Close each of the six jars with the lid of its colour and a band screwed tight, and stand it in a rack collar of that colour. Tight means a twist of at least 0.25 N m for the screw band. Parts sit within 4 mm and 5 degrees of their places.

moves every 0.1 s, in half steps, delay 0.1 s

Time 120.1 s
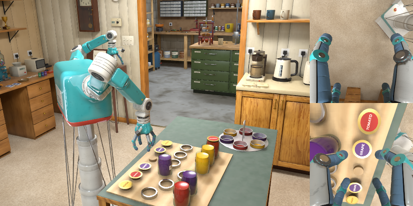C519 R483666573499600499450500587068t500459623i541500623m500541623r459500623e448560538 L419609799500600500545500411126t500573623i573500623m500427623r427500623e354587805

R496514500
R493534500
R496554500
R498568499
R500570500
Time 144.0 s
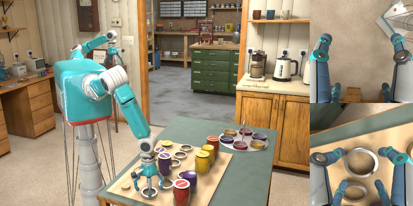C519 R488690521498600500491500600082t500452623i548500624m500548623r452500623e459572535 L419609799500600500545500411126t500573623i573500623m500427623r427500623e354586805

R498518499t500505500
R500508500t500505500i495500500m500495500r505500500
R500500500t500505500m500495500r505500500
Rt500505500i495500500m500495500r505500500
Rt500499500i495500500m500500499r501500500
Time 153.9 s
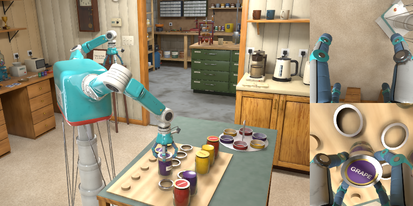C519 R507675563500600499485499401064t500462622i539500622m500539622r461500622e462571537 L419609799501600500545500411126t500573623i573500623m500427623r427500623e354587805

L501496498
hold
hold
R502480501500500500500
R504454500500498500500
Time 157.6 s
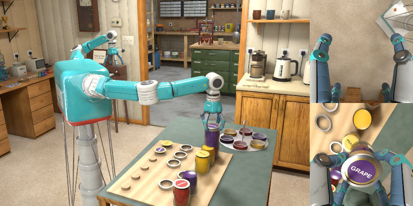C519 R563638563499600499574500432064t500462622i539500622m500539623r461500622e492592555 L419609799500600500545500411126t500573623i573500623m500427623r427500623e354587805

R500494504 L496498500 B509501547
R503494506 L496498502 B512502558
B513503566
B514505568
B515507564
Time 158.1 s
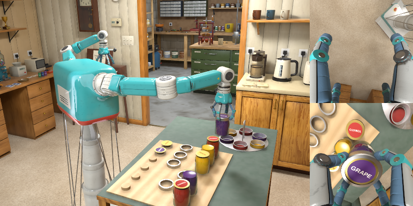C519 R584638598499600499585500447064t500462622i539500622m500539623r461500622e515592577 L399609804500600500560500420126t500573623i573500623m500427623r427500623e333586797

B515510553
B513511541
R498494499 B509513528
R497492494 B505515514
R495492488 L499496495 B501516502
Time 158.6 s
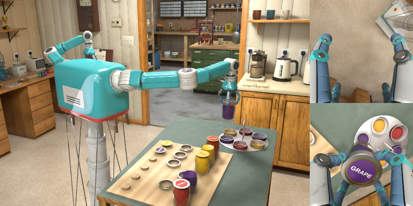C519 R602638649500600499595500469064t500462622i539500622m500539623r461500622e540592612 L374609805500600500577500437126t500573623i573500623m500427623r427500623e311586782

Re497494494
hold
hold
hold
hold
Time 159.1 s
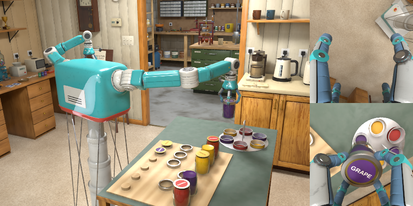C519 R602637649500600499595500469064t500462622i539500622m500539623r461500622e541591612 L374609805500600500578500437126t500573623i573500623m500427623r427500623e312586783

hold
R498494499
hold
hold
R498512499 L498498499 B500500500
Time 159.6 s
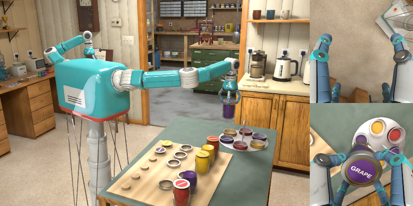C519 R603638649500600499595500469064t500462622i539500622m500539623r461500622e541591613 L374609805500600500578500437126t500573623i573500623m500427623r427500623e312586783

R497534498
R498560499
R496572500 L496496495
R494578499 L492494493
R498582503
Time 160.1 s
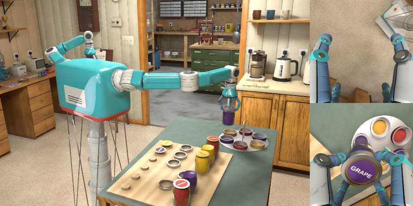C519 R602650648500600499595500468064t500462622i539500622m500539623r461500622e541596611 L375609805500600500577500437126t500573623i573500623m500427623r427500623e312586784

R501576503 L499498502
R499564502
R498548496
R498538496
R499528495 L500498500
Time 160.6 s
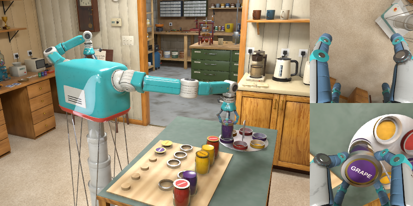C519 R602671649500600499595500469064t500462622i539500622m500539623r461500622e541606613 L374609805500600500578500437126t500573623i573500623m500427623r427500623e311586783

R499518497 L502498501
R499504497
hold
hold
hold
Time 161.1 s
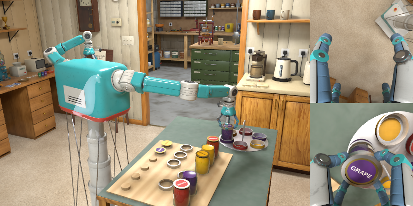C519 R602676649500600499595500469064t500462622i539500622m500539623r461500622e541608614 L374609805500600500578500437126t500573623i573500623m500427623r427500623e312586783

R498496499t500521494i469500489m500468489r531500489
Rt500507499i489500498m500488498r512500498
R498494499t500499500i501500500m500501500r499500500
R498490499t500498500i502500500m500502500r498500500
R498474496498500499500t500497500i503500500m500503500r497500500
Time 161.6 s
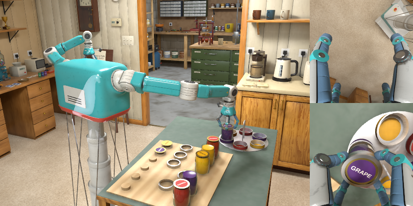C519 R602676649500600499595500469066t500461623i540500623m500540623r460500623e541608614 L374609805500600500578500437126t500573623i573500623m500427623r427500623e312586783

R494456494498498499500t500497500i503500500m500503500r497500500
R486440488500486500500t500494500i505500500m500505500r495500500
R478434483500472500500t500496500m500504500e492454461
R468436472500460500500t500495500i505500500m500504500r495500500e485446450
R455444465499450502500
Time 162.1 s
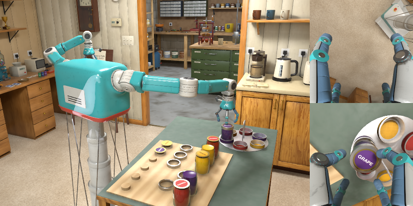C519 R599663646501600498599499483078t500455623i546500623m500546623r455500623e539598605 L374609805500600500578500437126t500573623i573500623m500427623r427500623e312586783

R447456456499444502500
R439470449500444500500
R431480444502444501500
R424488440501444503500
R421496436499446502500
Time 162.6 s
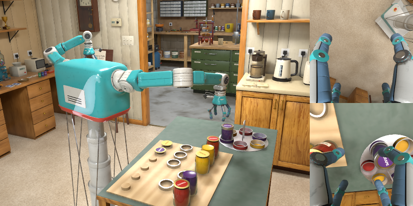C519 R582655633500600498594500534082t500452623i548500623m500548623r452500623e527579588 L374609805500600500578500437126t500573623i573500623m500427623r427500623e312586783

R419504435500446500500
R419510435500444500500
R420514434499444502500e446434490
R420518434499444502500
R421520436500444500500 L501496498
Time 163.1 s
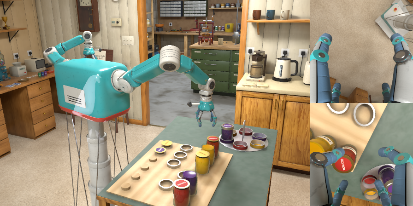C519 R563657617501600498569501573082t500452623i548500623m500548623r452500623e515560585 L374609805500600500578500437126t500573623i573500623m500427623r427500623e312586783

R422522435500444500500
R422522435499444502500
R422524435499444502500
R421528436499444502500
R423530437499444502500
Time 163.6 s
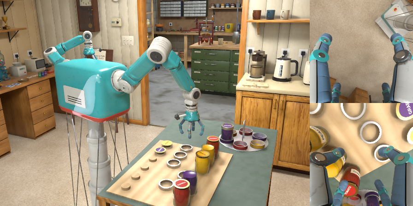C519 R539664598500600499518501598082t500452623i548500623m500548623r452500623e502550582 L374609805500600500578500437126t500573623i573500623m500427623r427500623e312587783

R425534438499444502500
R430540441500446500500
R438544448498446499500
R458542464497454501500
R477534480499464502500
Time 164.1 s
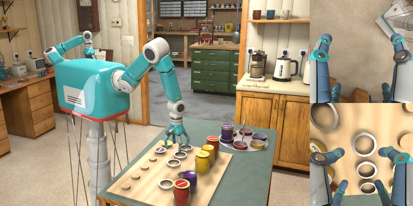C519 R522674584501600499472501596082t500452623i548500623m500548623r452500623e502551581 L374609805500600500578500437126t500573623i573500623m500427623r427500623e312587783

R492518491500480500500
hold
hold
R500496500
hold
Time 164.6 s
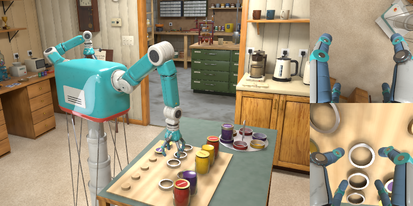C519 R518679581500600499456501590082t500452623i548500623m500548623r452500623e506554581 L374609805500600500578500437126t500573623i573500623m500427623r427500623e312587783

R500502500
R500520500
R499542502501500503500e532542493
R501556503e531554483
R502554501t500505500i495500500m500496500r505500500
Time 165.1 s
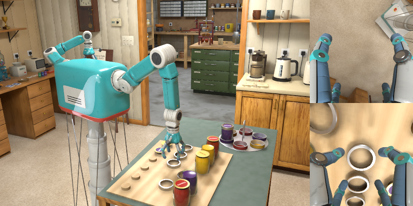C519 R518686582499600499456500590082t500452623i548500623m500548623r452500623e511562579 L374609805500600500578500437126t500573623i573500623m500427623r427500623e312586783

R500542500t500506500m500495500
R498528499i494500500m500495500r506500500
R500512500t500505500i495500500m500495500r505500500
Rt500505500i495500500m500495500r505500500
Ri495500500m500495500r505500500
